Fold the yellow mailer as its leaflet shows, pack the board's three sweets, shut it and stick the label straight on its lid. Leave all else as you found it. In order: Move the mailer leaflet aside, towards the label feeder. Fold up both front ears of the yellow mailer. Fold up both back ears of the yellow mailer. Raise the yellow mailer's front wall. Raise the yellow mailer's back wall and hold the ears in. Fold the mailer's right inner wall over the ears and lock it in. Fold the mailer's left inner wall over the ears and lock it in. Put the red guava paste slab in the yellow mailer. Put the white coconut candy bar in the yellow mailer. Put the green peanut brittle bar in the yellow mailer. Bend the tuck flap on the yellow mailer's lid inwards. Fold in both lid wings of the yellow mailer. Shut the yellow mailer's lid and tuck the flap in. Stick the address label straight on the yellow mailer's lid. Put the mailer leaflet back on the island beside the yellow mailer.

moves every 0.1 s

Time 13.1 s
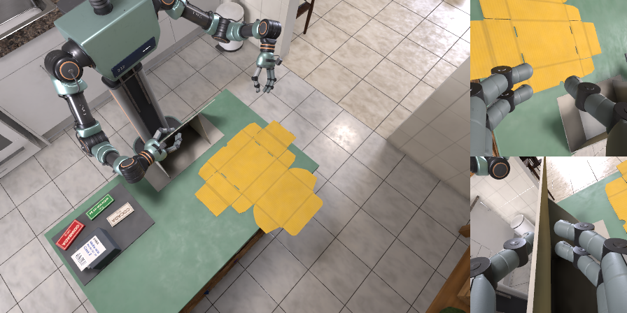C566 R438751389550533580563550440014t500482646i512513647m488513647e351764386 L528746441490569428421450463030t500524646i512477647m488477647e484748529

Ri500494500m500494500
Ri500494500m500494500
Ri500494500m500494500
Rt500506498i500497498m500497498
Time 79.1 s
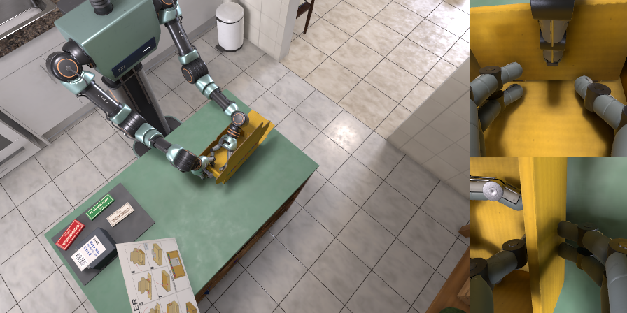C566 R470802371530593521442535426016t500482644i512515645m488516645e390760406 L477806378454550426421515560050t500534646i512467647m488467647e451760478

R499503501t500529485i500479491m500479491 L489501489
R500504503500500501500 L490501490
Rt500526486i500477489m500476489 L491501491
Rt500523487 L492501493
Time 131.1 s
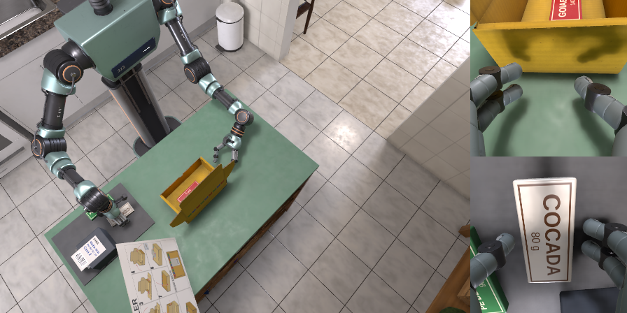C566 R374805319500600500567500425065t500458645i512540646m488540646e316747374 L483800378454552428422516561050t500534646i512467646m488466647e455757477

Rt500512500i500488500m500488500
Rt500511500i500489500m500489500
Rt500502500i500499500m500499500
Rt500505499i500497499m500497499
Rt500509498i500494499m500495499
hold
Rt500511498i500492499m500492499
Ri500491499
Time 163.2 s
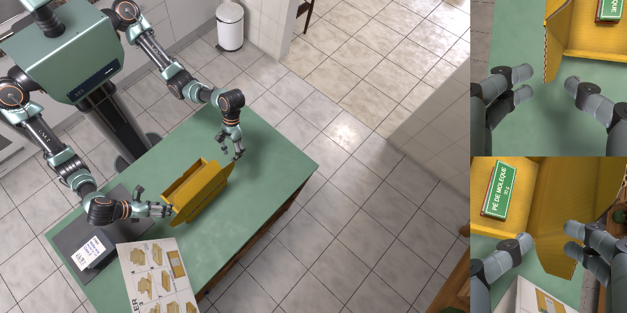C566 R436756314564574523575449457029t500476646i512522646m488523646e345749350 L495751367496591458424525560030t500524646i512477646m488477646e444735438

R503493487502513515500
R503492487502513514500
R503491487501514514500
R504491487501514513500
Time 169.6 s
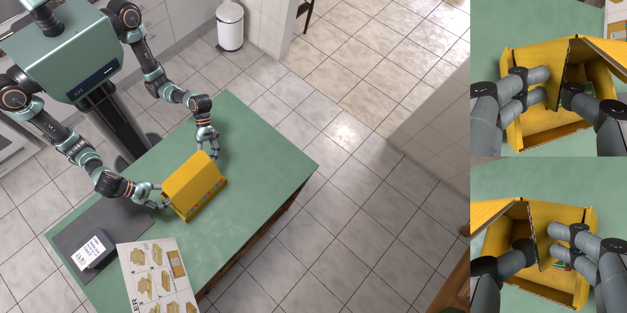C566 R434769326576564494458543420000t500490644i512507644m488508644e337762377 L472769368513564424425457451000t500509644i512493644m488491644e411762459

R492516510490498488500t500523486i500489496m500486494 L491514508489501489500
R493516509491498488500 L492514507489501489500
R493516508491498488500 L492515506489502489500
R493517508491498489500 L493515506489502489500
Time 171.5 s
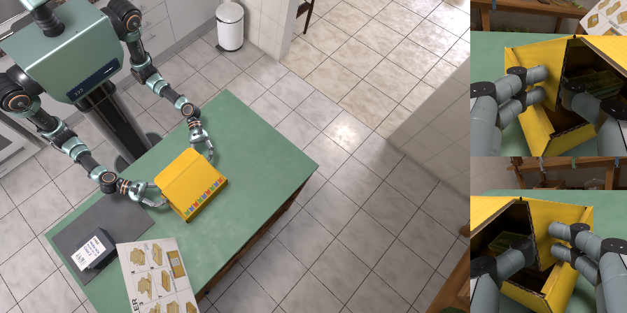C566 R427785332596522481477517404004t500489645i512509644m488510645e312766396 L466786375529522407407483468003t500511645i512491644m488490645e390766482

hold
R499498502t500497500i500504500m500503500 L498498501t500503499i500496500m500496500
R492490508500500501500t500496500i500504500m500504500 L492490507t500508500i500490501m500491501
R483482513501500501500t500497500i500504500m500504500 L485482516501500501500t500506501i500490502
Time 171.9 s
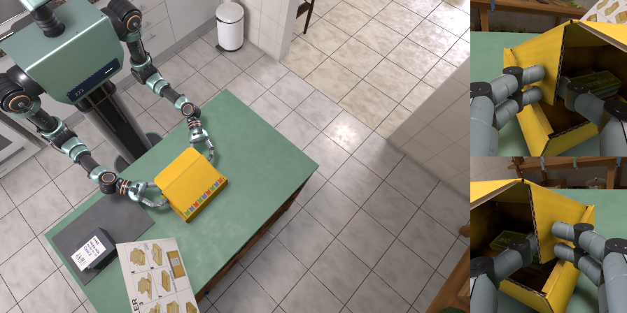C566 R426784333596523482477517404009t500486645i512512644m488513645e311766397 L465784376528522407407483468011t500514644i512487644m488485645e389766483

R471482514i500501500 L483481528t500513501i500485502m500484501
R465484510t500498500i500501500 L489485534501501501500t500519501i500481502m500481501
R477481501503498501500t500497500i500502501m500501501 L511486524503504502500t500520501i500483501m500483501
R496474491506496501500t500497501i500503502m500502502 L534486507505507504500t500514500i500488500
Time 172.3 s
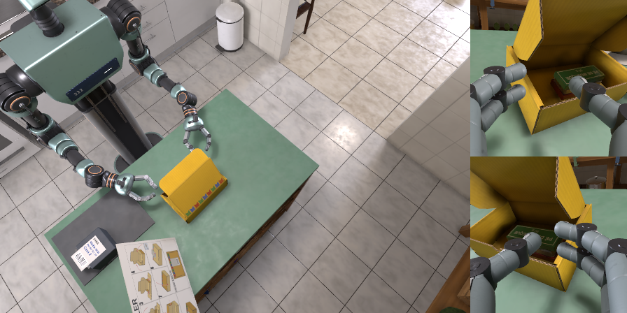C566 R415777337596524483478519404014t500484645i512514644m488516645e298764398 L461778387526525407406482470047t500532646i512468647m488467647e389765495

R508471484507494501500i500503502 L548488493506508505500m500495500
R510469482508494502500 L550491488507509506500
R510461481510493503500t500499500i500502501 L544494484507510506500
R511451480512491505500 L540496480508510507500
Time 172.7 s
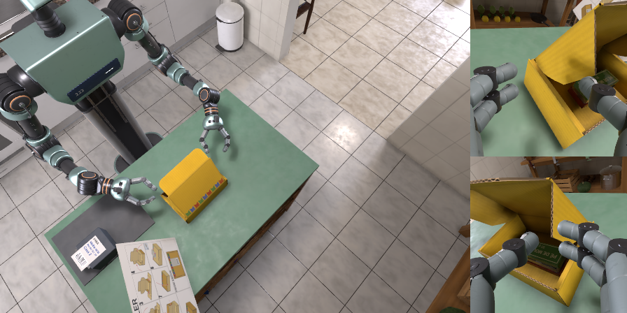C566 R419764330596528494486530406018t500482645i512517646m488518647e300764380 L481775382511535407405477480059t500539645i512462646m488462647e417763491

R513450481513491507500 L534500475508511508500
R516456483514492508500 L530502469507512509500
R519466489514493509500 L524503465506512509500
R521473495513494510500 L518503463506512509500
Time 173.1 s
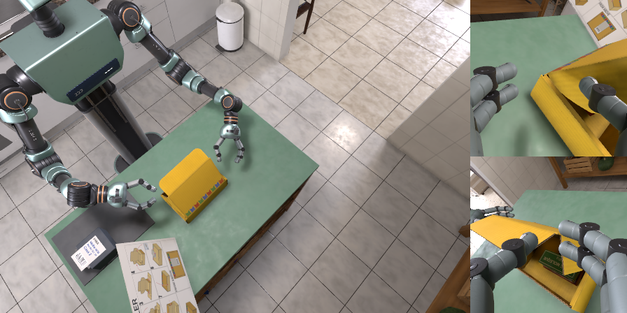C566 R425747324592538512492546412020t500481645i512518647m488518647e313759358 L493776370491544411406466493060t500539645i512462646m488462647e435755471

R522483502511495511500 L508502465505511509500
R522490506510496512500 L500501467504510509500
R522496510509497512500 L493501469504509509500
R523501513509498512500 L488500470503508508500
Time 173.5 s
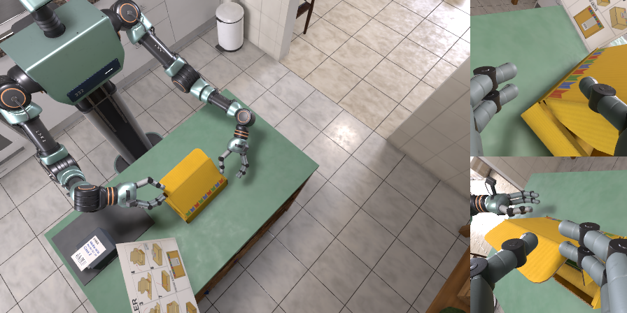C566 R435742325583550524489557419020t500481645i512518647m488518647e333755355 L494777356472547416411454505060t500539645i512462646m488462647e446742452

R524506516508499513500 L482499470502507507500
R526510519508500514500 L474499470501504504500
R525511521507500514500 L469498472
R516506515505500509500 L477498483
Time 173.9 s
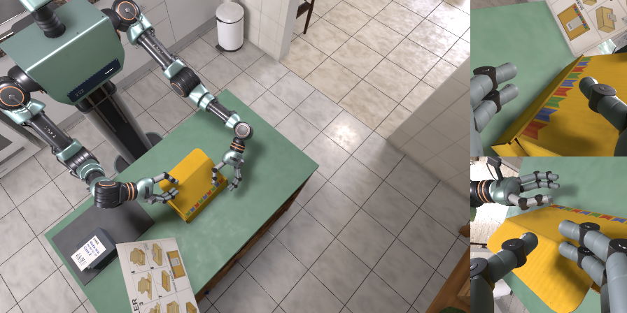C566 R445747333572562531478563426020t500481645i512518647m488518647e351751360 L485777343463546419415448510060t500539645i512462646m488462647e446735441

R504501506 L491498495
hold
R498499500499500500500
hold
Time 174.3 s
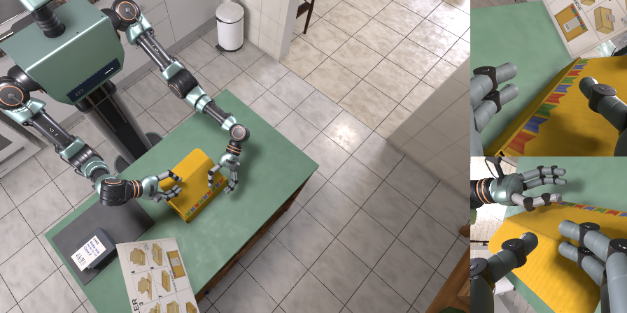C566 R446747334570563532476564427020t500481645i512518647m488518647e354751361 L483777341463546419415449510060t500539645i512462646m488462647e444735440

hold
R495506507499501499500
R490513512
R486515515498501498500
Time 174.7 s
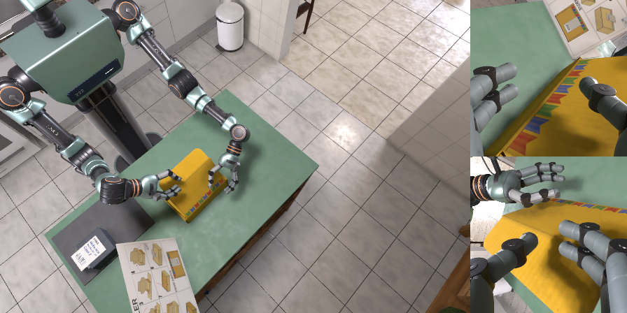C566 R445750336571563530475563426020t500481645i512518647m488518647e352753364 L483777341463546419415448510060t500539645i512462646m488462647e444735440

R486511514497500497500
R485512514497500496500m500501500
R485513514497500496500
R484515514497500496500
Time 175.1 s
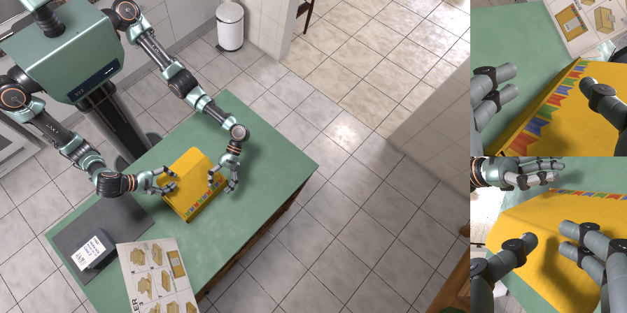C566 R439755341574561528478561424020t500481645i512518647m488517647e344759372 L483777342463546419415449510060t500539645i512462646m488462647e445735440

R485515513496500496500
R487515512496500496500
R489515511497500497500
R492512508498500497500
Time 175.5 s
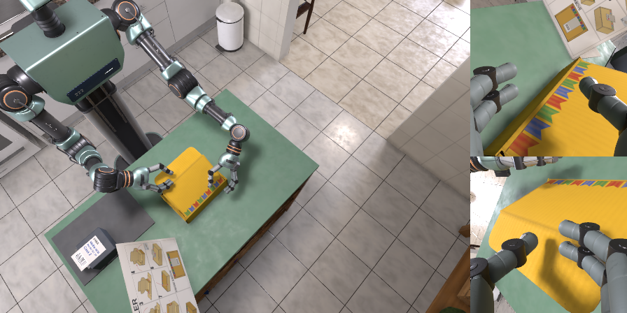C566 R434761346577558524481558420020t500481645i512518647m488518647e336763380 L483777342463546419415449510060t500539645i512462646m488462647e445735440

R494509506
R496505503m500502500
hold
hold
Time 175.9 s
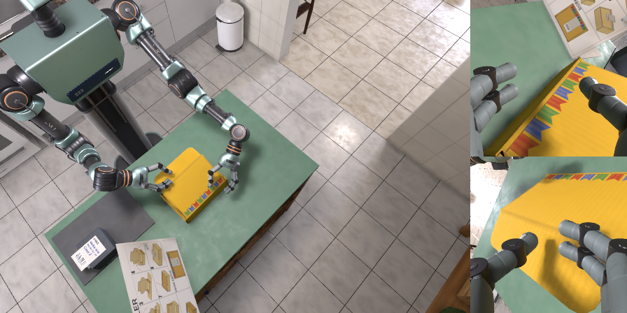C566 R433764347578557524482557420019t500481645i512518647m488517646e334764382 L483777342463546419415449510060t500539645i512462646m488462647e445735440

hold
L483500490500501499500
L467503478500502498500
L457507471500503499500
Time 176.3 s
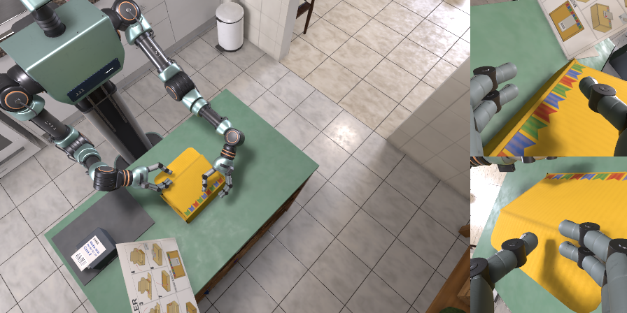C566 R433764347578558524482557420020t500481645i512518647m488518646e334764382 L475778336462546420414450511060t500539645i512462646m488462647e441737438

L461510473501503500500
Rm500503501 L470516483502503500500
R499499502500500499500 L478520492502503500500
R497496505501500496500 L487519501502502500500
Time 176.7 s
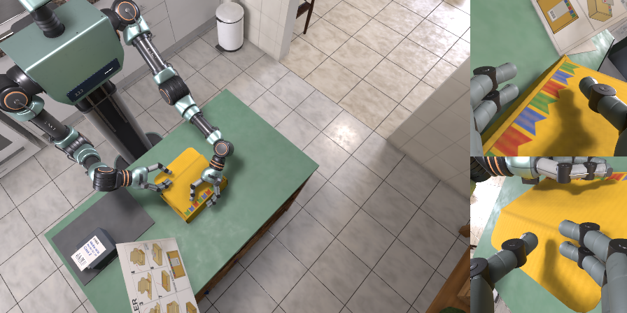C566 R432764347579557524483558420020t500481645i512518647m488519647e334764383 L464785329459548423415449514060t500539645i512462646m488462647e436736432

R493492510503501493500 L492513504
R488491517505503488500 L496506504501501500500
R484491523506505484500
R483494527507505482500m500499500
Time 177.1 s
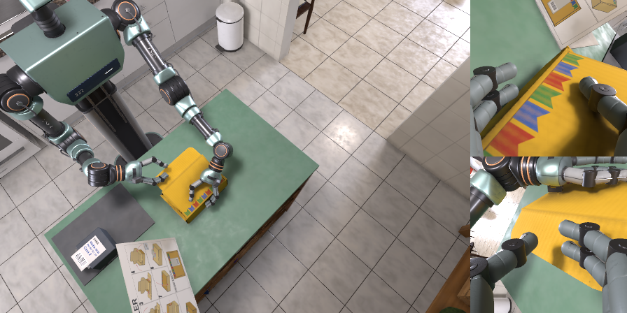C566 R428760354588540523490565425021t500481645i512518647m488520647e323766389 L463788330458549424415449514059t500539645i512462646m488462647e436735431

R485497526507505482500m500498499 L498499503
R488506524508505482500 Lt500501500
R492515520507505483500
R498523510505504489500m500499500
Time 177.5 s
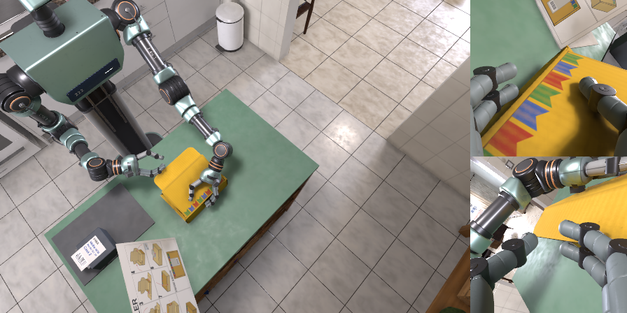C566 R424764363597516520502574432020t500481645i512518647m488518646e311765405 L462788330458549424415449514059t500539645i512462646m488462647e436735431

R502525501502502495500 L498499502500499500500
R505523496
R506520494 L498499501500500500500t500501500
R507517493i500502500
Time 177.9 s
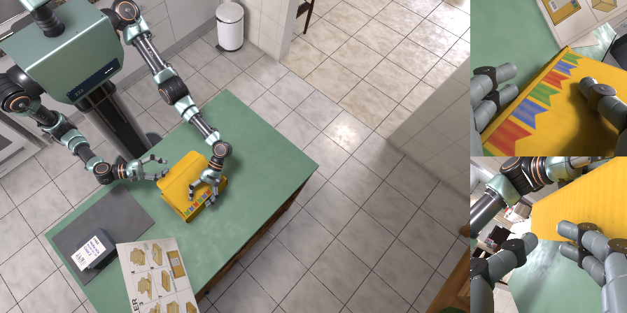C566 R426773361597514519502574433018t500481645i512515646m488518646e310765405 L462788330458549423415448513060t500539645i512462646m488462647e436736432

R508514492
R510510492i500505501 L498499502t500502501
R512505491
R512501490i500507501
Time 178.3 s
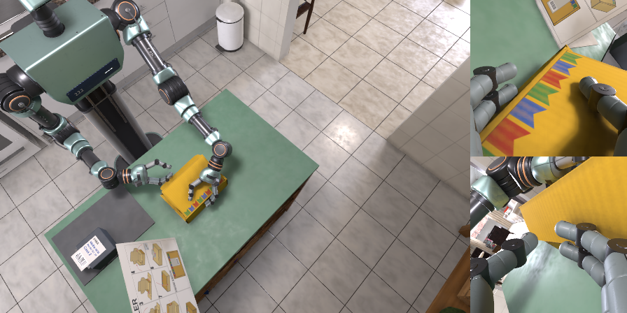C566 R430777358597514519502574433018t500481645i512514646m488518646e313766401 L462788331458549423415449513060t500539646i512462646m488461647e435737432

R512498489i500508502
R511496490i500508502 L498499502
R509494492i500508502 L497500502t500502500
R505495495
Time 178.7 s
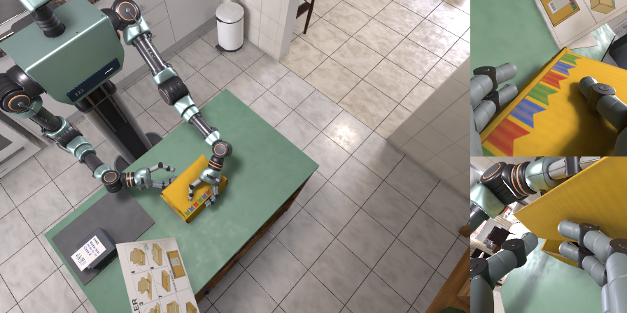C566 R434776354597514519502574433020t500481645i512518646m488518646e317766397 L462787330458549423415448513060t500539646i512462646m488461647e435737433

hold
Ri500506501 Lt500502499
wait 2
Ri500506502 Lt500503500
R500499500
R499505501 L498503504499503497500
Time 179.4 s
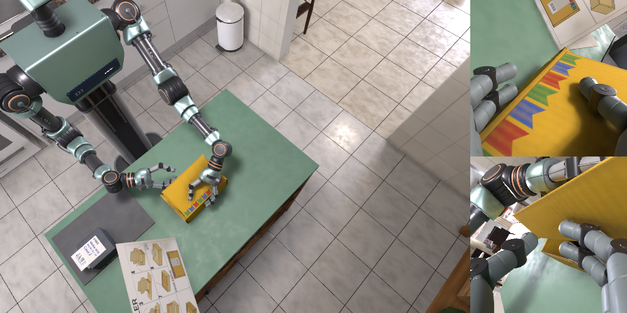C566 R434776354597514519502574433020t500481645i512518646m488518646e318766397 L462787330459549423415448513060t500539645i512462646m488461647e435737432

R498512502 L497504504497505495500
R497516503 L497505505497505494500
R498516502 L497505505497505493500
R499511501i500508502 L498505505497504493500t500503501
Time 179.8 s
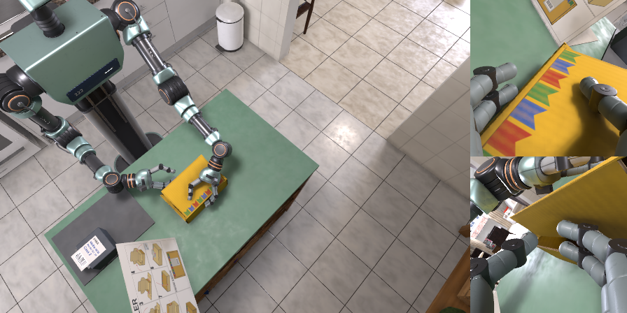C566 R433782355597514519502574433019t500481645i512516646m488518646e317766397 L462788331458548423413455520061t500539645i512462646m488462647e435737432

R500507501i500509502 L498505505497504494500
hold
Ri500509502 L498504504500502498500
Rm500502500 Lt500502500
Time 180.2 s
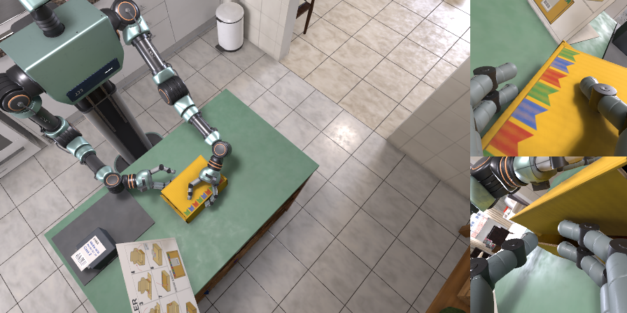C566 R432784356597514519502574433019t500481645i512517646m488516646e316766397 L461788331458548423412459523061t500540646i512462646m488462647e435737433

Ri500509502
R501498500499500500500m500503501
R496496503493498501500m500504501 L499503505
R492492507487497502500 L499503505501500499500t500501500
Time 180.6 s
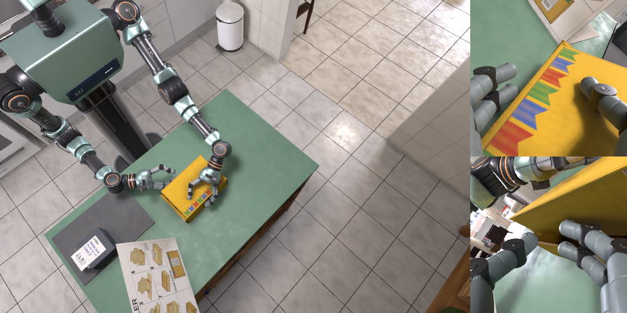C566 R432784356597515519502572431020t500481645i512519647m488518646e316766398 L461789331458548423412459523061t500540646i512462646m488462647e435738433

R494482505485497502500i500507502m500501500
R499473502485497502500i500504502
R502468500486497502500i500503501m500499500
R504470498486497502500i500501501
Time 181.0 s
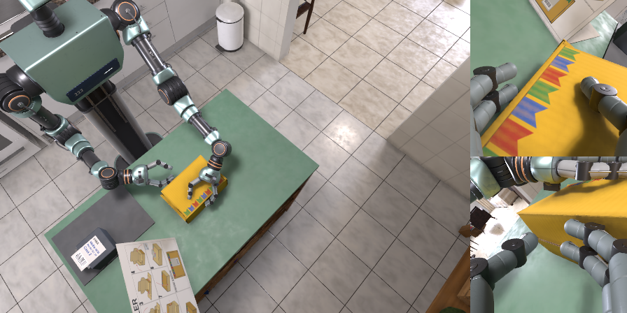C566 R430776357595523519503557418023t500481645i512524648m488519647e316766400 L462789331458548423411459522061t500540646i512462646m488462647e434739433

R509480492487497501500i500498499 Lt500499500
R513492486488497502500i500495498
R515498482488497502500i500494498
R514500482489498502500 L499503503500501499500
